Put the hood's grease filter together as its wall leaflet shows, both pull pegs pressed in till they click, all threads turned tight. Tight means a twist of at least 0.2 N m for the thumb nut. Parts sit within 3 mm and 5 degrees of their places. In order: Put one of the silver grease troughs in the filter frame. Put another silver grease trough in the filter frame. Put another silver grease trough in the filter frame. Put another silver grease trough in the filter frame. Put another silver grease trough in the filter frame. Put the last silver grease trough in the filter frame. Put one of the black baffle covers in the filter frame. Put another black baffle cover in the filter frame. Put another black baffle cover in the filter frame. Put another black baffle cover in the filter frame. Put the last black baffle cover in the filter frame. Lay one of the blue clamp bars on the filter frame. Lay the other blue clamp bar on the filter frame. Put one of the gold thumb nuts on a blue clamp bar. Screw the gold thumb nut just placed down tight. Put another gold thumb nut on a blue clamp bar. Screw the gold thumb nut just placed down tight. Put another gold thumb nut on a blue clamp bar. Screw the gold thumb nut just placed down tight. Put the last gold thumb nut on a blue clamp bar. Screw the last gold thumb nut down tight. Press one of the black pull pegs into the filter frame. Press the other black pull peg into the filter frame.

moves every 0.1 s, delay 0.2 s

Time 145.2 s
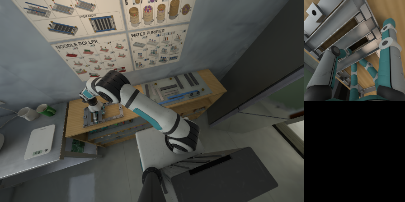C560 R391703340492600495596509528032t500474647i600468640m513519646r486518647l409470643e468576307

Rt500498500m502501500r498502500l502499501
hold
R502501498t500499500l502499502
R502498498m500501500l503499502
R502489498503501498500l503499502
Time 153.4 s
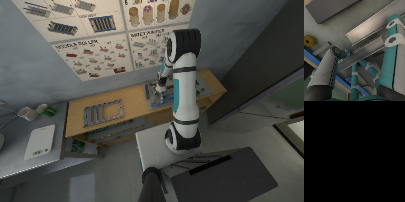C560 R524702385500600500594500534029t500477646i604466636m512519646r488519646l396466637e531552331

R495471497i494502504m497492497l506502504
R488469494i493502504l507502504
R475475489i493502504r503491496l507502504
R462483485499501500500i494502503m497492496
R450492480i495502503l505502502
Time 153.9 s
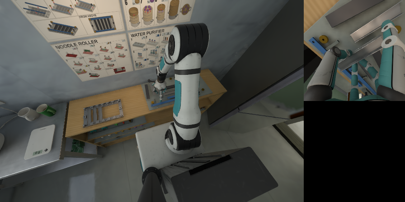C560 R518688383500600501594500534029t500477646i594469642m512519646r488519646l406469643e529544322

R442498477500501500500
R438501475
R438501474500501501500
R438502474
R438502475500501501500
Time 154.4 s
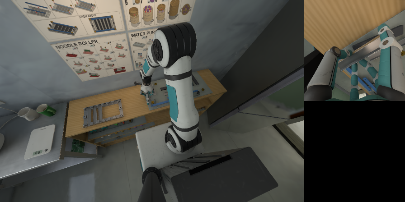C560 R487687371501600500595499532029t500477646i590471645m512518646r487518646l411471645e515543315

R438502475
R437501476500501501500
R437501475
R438501475499501501500
R438501475m498491496r502491496
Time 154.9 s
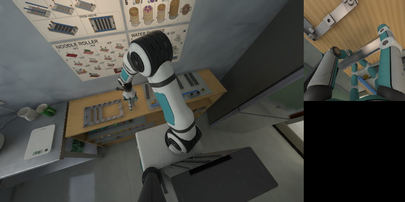C560 R453688359501600501595499531029t500477646i589471645m512518646r487518646l411471645e499548311

R438502475500501501500
R438502475
R439501476500501501500
R445500479
R454500482
